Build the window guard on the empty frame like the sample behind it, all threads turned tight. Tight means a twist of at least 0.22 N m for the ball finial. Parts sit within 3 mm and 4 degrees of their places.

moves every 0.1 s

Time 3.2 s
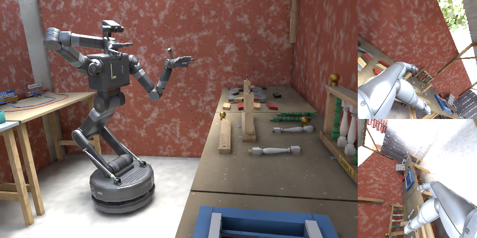C515 R427505612587502452455540420096t515488623i523606624m506606625r490540566l478539560e323486646 L504531733499499400401515501096t515512623i523394624m506394625r490460567l478461560e445601807

hold
hold
hold
R499500501501500500500
R499502501503499500500
R499505501505499500500e495502500
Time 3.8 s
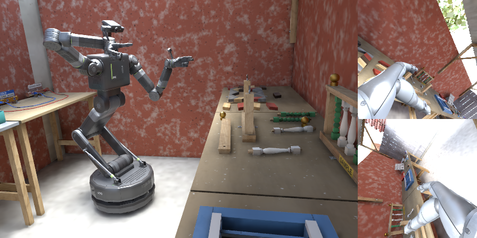C515 R427505612588503452456542421096t515488623i523606624m506606625r490540566l478539560e322486646 L504531733499499400401515501096t515512623i523394624m506394625r490460567l478461560e445601807

R498508501507498500500e494502501
R498510502510498499500e493502501
R498512503513497499500e491504500
R498514505515496499500e490505500
R498515507517495498500e488506500
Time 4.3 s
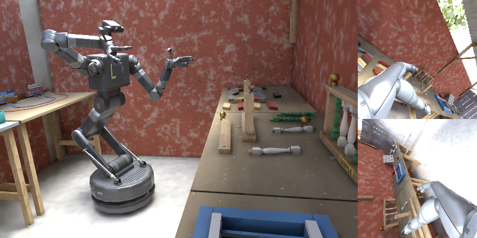C515 R426512613590510458461559429096t515488623i523606624m506606625r490540566l478539560e318488647 L504531733499499400401515501096t515512623i523394624m506394625r490460567l478461560e445601807

R499514510518495496500e488507500
R500513512520494495500e487509499
R501513515522494493500e486510499
R502509518524493491500e486510499
R503506522527492489500e485512499
